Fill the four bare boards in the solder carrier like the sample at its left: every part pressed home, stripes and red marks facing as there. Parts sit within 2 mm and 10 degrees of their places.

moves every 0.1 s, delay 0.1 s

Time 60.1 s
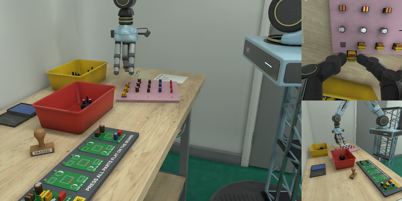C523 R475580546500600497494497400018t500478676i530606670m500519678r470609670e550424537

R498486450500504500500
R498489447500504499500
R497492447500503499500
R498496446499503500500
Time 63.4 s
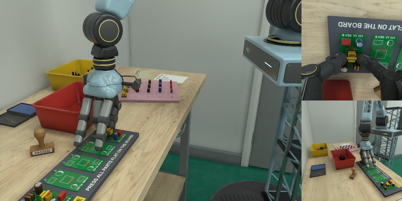C523 R469595431499600497468496405018t500478676i530606670m500519678r470609670e529433470

hold
R500501500t500507498m500489497
R500503500t500514495i500501500m500479492
R500505500t500522491i500498501m500468485r500505497
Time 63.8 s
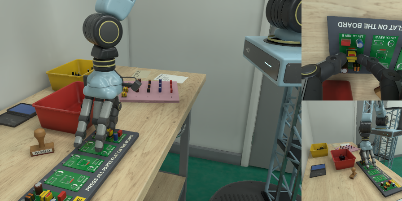C523 R469596431499600497468496405018t500478676i530606670m500519678r470609670e529433470

R500507500t500524489i500494503m500465482r500503498
R500508500t500523490i500492504r500501500
R500508500i500493504r500498501
Ri500494503r500497502
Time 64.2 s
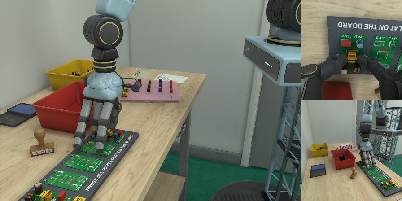C523 R469596431499600497468496405015t500480675i530601673m500518678r470611668e528434470

hold
R500503500
R500499500
R500499500
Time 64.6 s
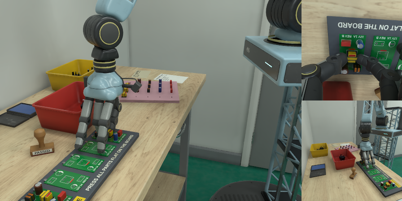C523 R469596431499600497468497405015t500480675i530596675m500518678r470606672e528434470

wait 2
Rt500512496m500482493r500501499
Rt500501500m500499500r500501500
Rt500499500m500501500
Rr500502499
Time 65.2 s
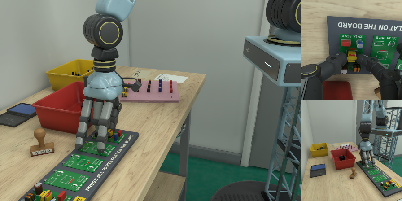C523 R469596431499600497468496405017t500479676i530596676m500519678r470605673e529433470

Rt500500499m500500499r500501500
Rt500499499r500499501
Rt500498500m500502500r500499501
Rt500497500m500502500
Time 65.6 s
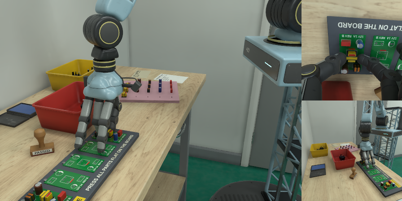C523 R469596431499600497468496405021t500477676i530596676m500521678r470606671e529433470

R500500500t500498500
Rt500499500i500508496r500507496
R500499500i500516491r500512492
R500498500i500517490r500508494
R500494500i500515490r500513490
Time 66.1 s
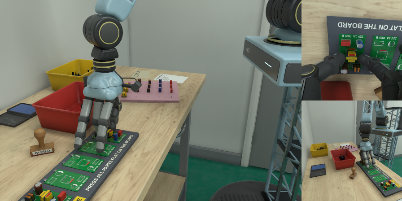C523 R469596431499600497468496405025t500475676i530603672m500523678r470610669e529433470

R500490500i500512491r500510492
R501483503i500509493r500508493
R502474507500501500500i500507495r500504496
R503472516i500504497r500503497
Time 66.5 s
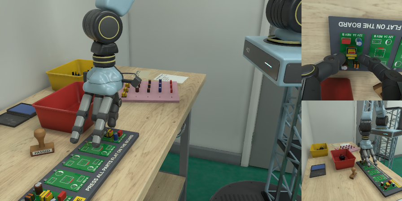C523 R469592431499600497468496405025t500475676i530620660m500523678r470622659e531431471

R505478527500502500500r500505496
R506485537500503500500r500503497
R508488547500503499500i500503497r500503497
R510491554500503499500r500501499
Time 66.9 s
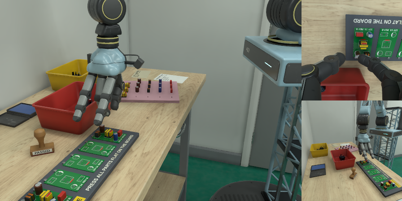C523 R471582442498600497465496406025t500475676i530622660m500523678r470624658e538423479

R511495558500504500500
R511497558500505500500
R511499558500504500500
R511500559500504500500
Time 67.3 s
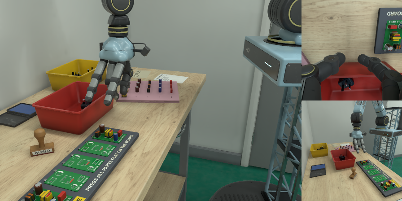C523 R475579466498600496459496409025t500475676i530622659m500523678r470625657e544418492

R511500559500504499500
R510500558500504499500
R510500558500504500500e511497525
R511502557500504500500e509498524
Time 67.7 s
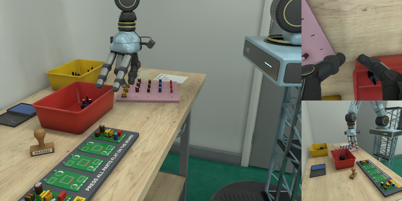C523 R480579492498600496454495411025t500475676i530622659m500523678r470625657e549415505

R511505556500504500500
R509511551500504500500
R507517541500503500500
R505519529501502500500
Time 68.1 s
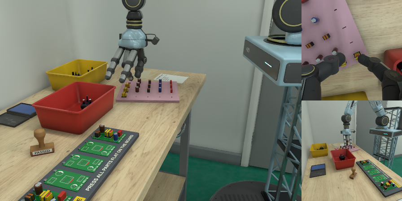C523 R484581516497600495449494414025t500475676i530622659m500523678r470625657e551416517

R503520519501502500500
R502517510
R501513504
R500507500
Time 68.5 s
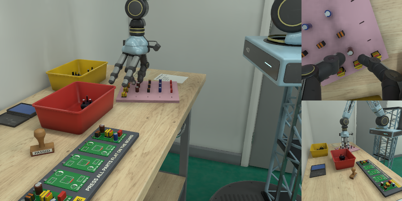C523 R486590526497600495447495416025t500475676i530622659m500523678r470625657e547421523

hold
hold
hold
R500505501
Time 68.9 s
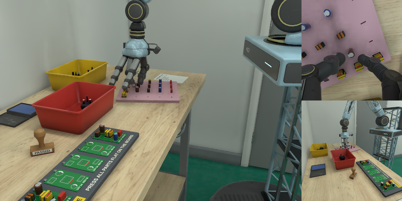C523 R486592526497600496447495415025t500475676i530622659m500523678r470625657e546422523

R499509501
R499510500
R500508500
R500505500
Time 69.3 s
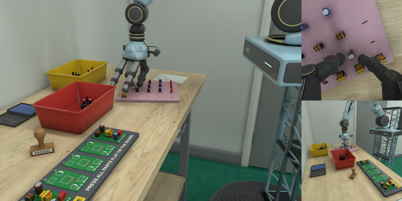C523 R486595526497600496447495415025t500475676i530622659m500523678r470625657e544424524

R500503500
hold
hold
hold
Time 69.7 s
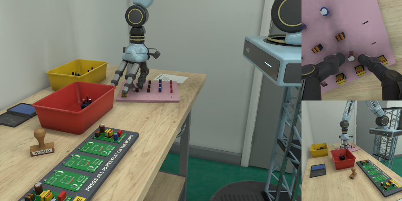C523 R486596526497600496447495415025t500475676i530622659m500523678r470625657e543425524

R500501500t500503500i500502498m500497500
R500502500t500505500m500495500
hold
Rt500505500i500503497m500495500
Rt500505500m500495500
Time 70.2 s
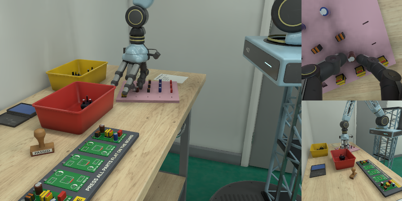C523 R486597526497600496447495415017t500478676i530621660m500519678r470625657e542425524

Rm500495500
R500498500t500501499m500497498r500499501
R500495500t500504498i500500499m500493497r500494505
R500490500i500496503r500493506
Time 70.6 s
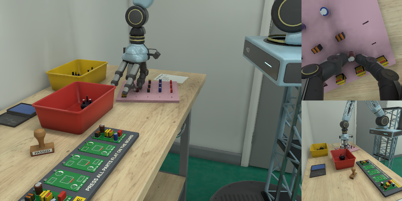C523 R486596526497600496447495415013t500481676i530621661m500517679r470625657e543425524

R500486500t500505499i500495504m500493498r500492506
R500489500i500497503r500492506
Ri500499501r500492506
R500500500i500499501r500492505
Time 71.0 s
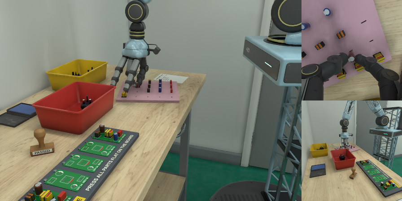C523 R486592526497600496447495415012t500481676i530613667m500516678r470615664e546422524

Rt500504498r500492505
R500497499r500493504
R499484496r500493504
R498472491500501500500
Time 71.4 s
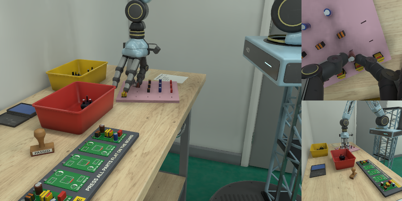C523 R486591526497600496447495415012t500481676i530611669m500516678r470606671e546422523

R496471482500502500500
R493478472500502500500
R489485463500503499500
R488488455500503500500
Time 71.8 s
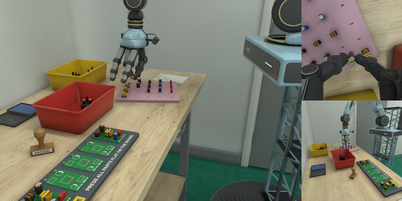C523 R484580518497600496445495417012t500481676i530610669m500516678r470601673e552416517

R487493450500504500500
R487496449500504500500
R486498449500504500500
R486499449499504500500
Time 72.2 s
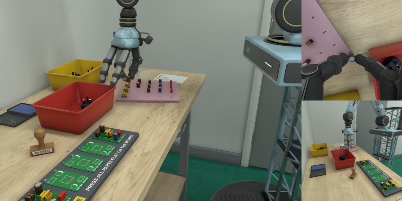C523 R478577497497600496440495420012t500481676i530610669m500516678r470601673e550414505

R486500449499504500500
R487500449500504500500
R486500449500504500500
R486500449499504500500
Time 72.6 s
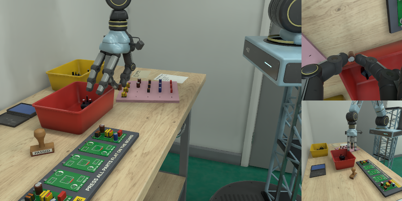C523 R472576475497600496435495424012t500481676i530610669m500516678r470601673e545416492

R486500450499504500500
R486500449500504501500
R487503448500504501500
R487507449500504500500
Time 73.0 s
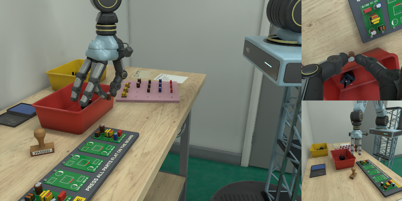C523 R466576453497600496430495428012t500481676i530610669m500516678r470601673e541420480

R486512451500503500500
R487516453499503501500
R490518460499503501500
R492517469500503501500
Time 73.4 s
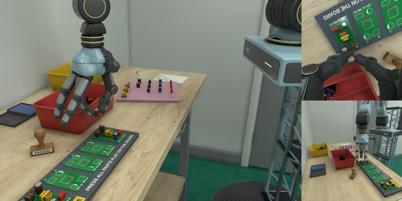C523 R460582431497600497427495432012t500481676i530610669m500516678r470601673e535428467

R494513479
R497509487
R499504495499500500500
hold
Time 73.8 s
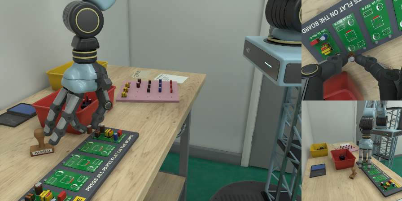C523 R457588420496600497425495434012t500481676i530610669m500516678r470601673e531434459

hold
hold
hold
R500506501499500501500
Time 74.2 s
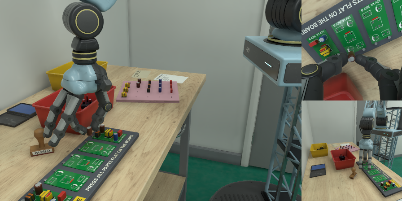C523 R458588420496600497425495434012t500481676i530610669m500516678r470601673e531434459

R500512501
R500513501499500501500
R500511500
R500509500
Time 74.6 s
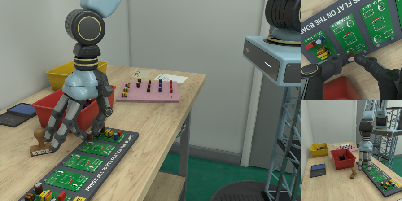C523 R457592420495600495425493434012t500481676i530610669m500516678r470601673e529436459

R500507501
hold
R500501500
R500500500
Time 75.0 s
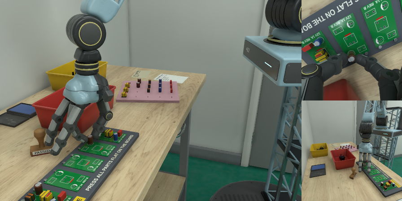C523 R458595420495600495425493434012t500481676i530610669m500516678r470601673e528437459

hold
Rt500506498m500489496r500501500
R500501500t500513495i500502498m500479491r500502499
R500502500t500520491i500502499m500468484r500500499
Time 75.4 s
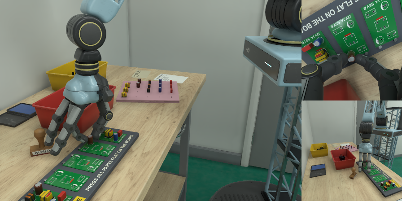C523 R457595420495600495425493434011t500481676i530610669m500516678r470602673e528437459

R500504500t500522490i500500499m500467482r500498501
R500506500i500500499r500495502
R500507500i500497502r500495503
R500508500i500492505r500495502
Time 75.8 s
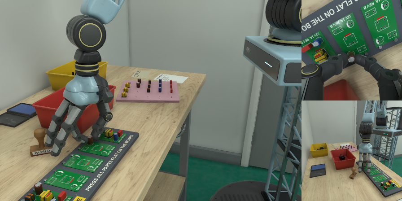C523 R457596420495600495425493434009t500483675i530609669m500514677r470599674e527438459

hold
Ri500496502r500498501
R501502500i500497501
R501498500
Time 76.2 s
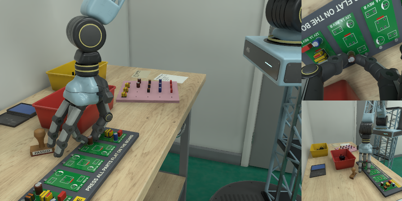C523 R457596420495600495425493434009t500483675i530602674m500514677r470595676e527438459

R501498500i500496502
Ri500496502
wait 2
R500499500t500511496m500483493
R500500500t500501500i500501499m500499500
Rt500499500m500501500
hold
R500499500t500499499i500501500m500500499
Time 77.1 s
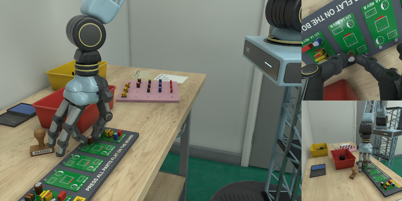C523 R457595420495600495425493434013t500481676i530597675m500517678r470595676e528438459

R501497500
R501493500t500499500m500501500
R500490500t500499500
R502485504500498500500
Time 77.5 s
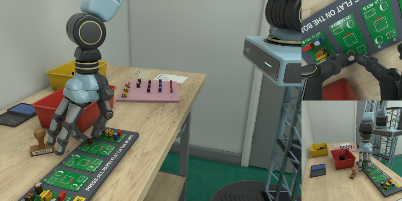C523 R457594420495600495425493434015t500480675i530598675m500518678r470595676e528437459

R505483509500495500500i500511494m500501500r500512494
R510486517500489500500i500516490m500502500r500519489
R515491524500484499500t500499501i500520487r500519489
R520495534500478499500i500514489r500516489
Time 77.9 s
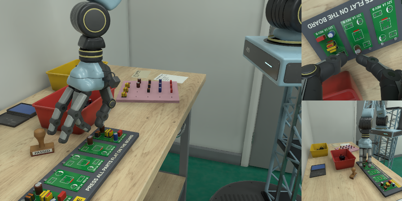C523 R461587425495600495433493426017t500479675i530610668m500519678r470609669e531432464

R525495540501474500500i500510492r500511491
R528497544501472500500t500499500i500505496
R528498545501470499500i500505496r500505496
R527500546501470499500i500504496r500506495
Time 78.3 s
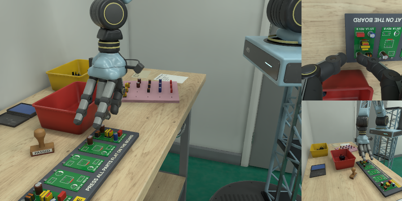C523 R472586443497600494468494406019t500478676i530622660m500520678r470618663e535425479

R528500546501470499500r500503497
R528500546501470499500i500502498r500504496
R528500546501470499500i500503497
R528500546501471499500i500505496
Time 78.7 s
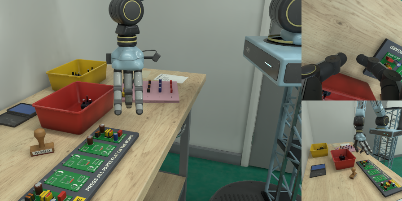C523 R484586463500600495513495401019t500478676i530621660m500520678r470623658e540421496

R528500545501471500500
R528500545501470500500i500503497
R528500546501470500500
R528500546501470500500
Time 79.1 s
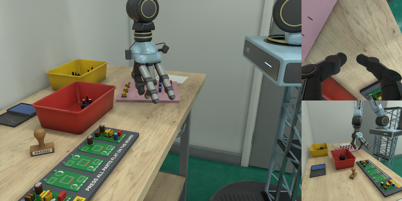C523 R496586483501600497556497417019t500478676i530625657m500520678r470625657e547418512

R528500546501471499500
R528502545500471499500
R528504545500470500500
R528506544501471501500e520499525
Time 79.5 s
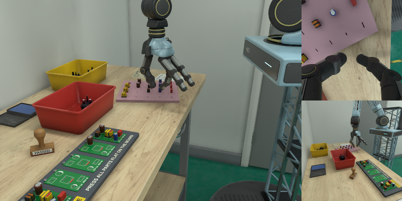C523 R509586503503600498587497450019t500478676i530625657m500520678r470625657e557416527

R526508541501473501500e518500523
R522509535501477500500e514503522
R517509529500482500500e510504518
R511507519500488500500e505503512
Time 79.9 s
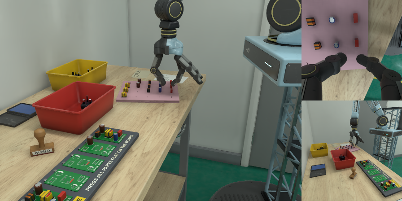C523 R519590520501600499599498486019t500478676i530625657m500520678r470625657e565416539

R507504511501493500500e502502507
R503502505e500501502
Re500500499
R500499499500500500500
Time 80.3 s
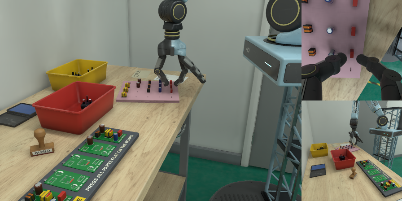C523 R522592525501600500600499496019t500478676i530625657m500520678r470625657e567417543

R500499500
hold
hold
hold
R500505498500499500500t500501500m500499500
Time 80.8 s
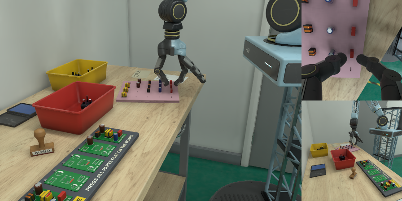C523 R522591525501600500600499496019t500478676i530625657m500520678r470625657e567417543

R500510496t500503499i500497503m500495498r500497502
R500512496t500501500i500500501m500499500r500500501
R501511499t500502499i500499501m500498499
R501509500t500504499i500497502m500494499r500497503
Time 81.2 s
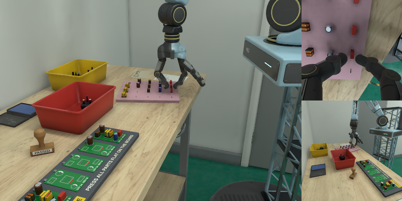C523 R522595523501600500600499497015t500479675i530624658m500517677r470623658e563419542

R499507500t500500501i500501499m500501500r500501500
Rt500502500i500501499m500497500r500498502
Rt500498501m500504502r500502498
Ri500505496
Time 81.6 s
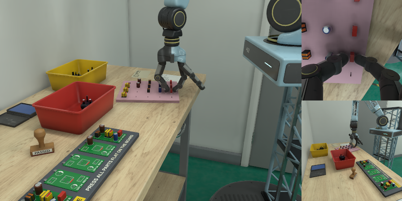C523 R522598523501600500600499497011t500481675i530621661m500515677r470623658e560421542

Rm500503501
Rt500500501i500503497m500499500
Rt500504501i500501499m500495500
hold
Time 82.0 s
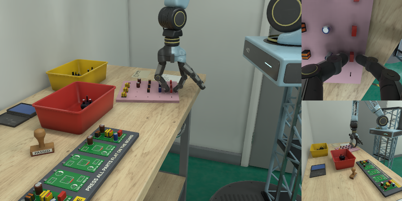C523 R522598523501600500600499497014t500481675i530624657m500518678r470624657e560421542

Rt500505500m500495500
Rt500506500m500495500
Rt500502499m500498499
Rt500503498i500497503m500493497r500497503
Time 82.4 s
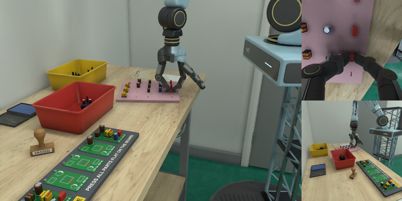C523 R522598523501600500600499497006t500484676i530625657m500514679r470624657e560421542

Rt500504498i500493506m500491496r500493506
Rt500505498i500493506r500493506
Ri500492506r500492506
Ri500492506r500492506
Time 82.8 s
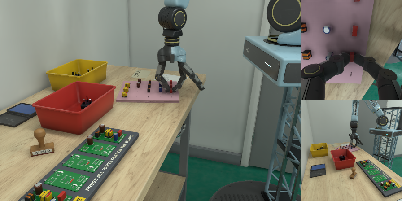C523 R522598523501600500600499497005t500485676i530619662m500513678r470619662e560421542

Ri500492506r500492506
Ri500492505r500492505
R500499500r500492505
R500496500i500496502r500494504
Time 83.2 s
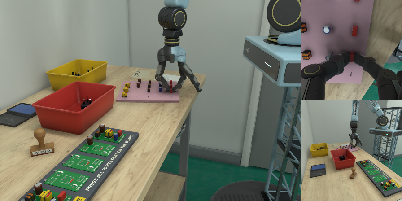C523 R522598523501600500600499497005t500485676i530610669m500513678r470610669e560421542

R501490500i500495503r500494503
R500484500i500494503r500496502
R498479496
R496478491r500498501
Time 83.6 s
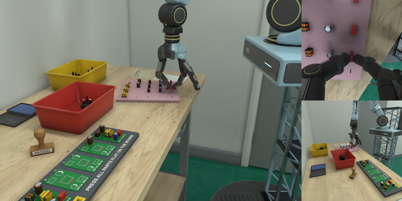C523 R522594523501600500600499497005t500485676i530603672m500513678r470602673e564418542

R492483483500501499500
R488489475500502499500
R483493466500503500500
R481494459500503500500
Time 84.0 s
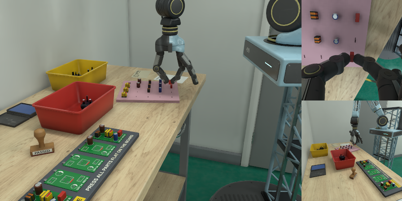C523 R519586516502600500600498495005t500485676i530600674m500513678r470600674e568415538

R479496454500503500500
R478498453499504500500
R478499453499504501500
R478500453500503501500
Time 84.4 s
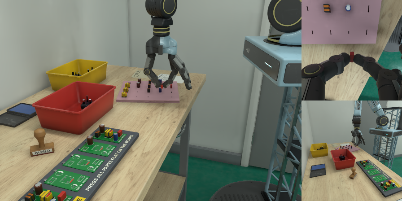C523 R510584497502600500599498490005t500485676i530600674m500513678r470600674e559416529

R478500452500503500500
R477500452499504500500
R478500454499504500500
R478500453499503501500
